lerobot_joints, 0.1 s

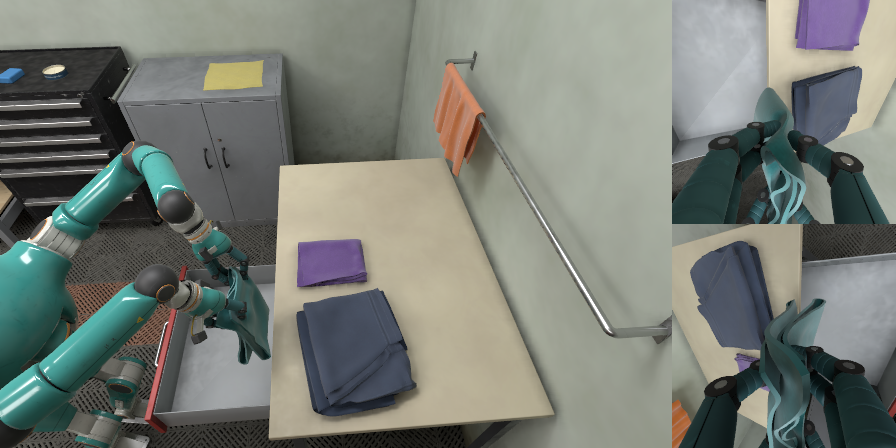R joints 147 36 -84 59 104 -77 -137, 656 65 1019, 36 26 -90, -89 -20 -42, 4, tips 0 -11 145, 12 11 145, -12 9 148. L joints 154 71 -97 91 102 -76 -118, 630 172 1022, 45 -10 -89, 88 19 43, 5, tips 0 11 145, 12 -10 147, -12 -10 148. Torso joints 303. Base. Camera 941 -327 1802, -9 67 -74, 99 13 0
{"right_j1.pos": 147.2, "right_j2.pos": 35.6, "right_j3.pos": -84.1, "right_j4.pos": 59.4, "right_j5.pos": 103.8, "right_j6.pos": -77.4, "right_j7.pos": -137.2, "right_grip.pos": 3, "right_thumb_x.pos": 0.0, "right_thumb_y.pos": -11.3, "right_thumb_z.pos": 145.4, "right_index_x.pos": 11.5, "right_index_y.pos": 11.4, "right_index_z.pos": 144.5, "right_middle_x.pos": -11.5, "right_middle_y.pos": 9.0, "right_middle_z.pos": 147.8, "left_j1.pos": 153.8, "left_j2.pos": 71.0, "left_j3.pos": -96.8, "left_j4.pos": 91.3, "left_j5.pos": 102.1, "left_j6.pos": -76.2, "left_j7.pos": -118.2, "left_grip.pos": 4, "left_thumb_x.pos": 0.0, "left_thumb_y.pos": 11.2, "left_thumb_z.pos": 145.4, "left_index_x.pos": 11.5, "left_index_y.pos": -10.5, "left_index_z.pos": 146.7, "left_middle_x.pos": -11.5, "left_middle_y.pos": -10.4, "left_middle_z.pos": 147.6, "t1.pos": 303.0, "forward.pos": 0.0, "left.pos": 0.0, "turn_left.pos": 0.0}

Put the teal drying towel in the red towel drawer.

{"right_j1.pos": 147.2, "right_j2.pos": 35.5, "right_j3.pos": -84.1, "right_j4.pos": 59.2, "right_j5.pos": 103.8, "right_j6.pos": -77.4, "right_j7.pos": -137.3, "right_grip.pos": 0, "right_thumb_x.pos": 0.0, "right_thumb_y.pos": 12.2, "right_thumb_z.pos": 132.6, "right_index_x.pos": 11.5, "right_index_y.pos": 0.2, "right_index_z.pos": 139.8, "right_middle_x.pos": -11.5, "right_middle_y.pos": -13.2, "right_middle_z.pos": 137.6, "left_j1.pos": 153.8, "left_j2.pos": 71.0, "left_j3.pos": -96.8, "left_j4.pos": 91.1, "left_j5.pos": 102.2, "left_j6.pos": -76.2, "left_j7.pos": -118.3, "left_grip.pos": 0, "left_thumb_x.pos": 0.0, "left_thumb_y.pos": -13.0, "left_thumb_z.pos": 132.4, "left_index_x.pos": 11.5, "left_index_y.pos": 7.8, "left_index_z.pos": 138.4, "left_middle_x.pos": -11.5, "left_middle_y.pos": 10.2, "left_middle_z.pos": 137.6, "t1.pos": 303.1, "forward.pos": 1.6, "left.pos": -18.4, "turn_left.pos": 0.0}
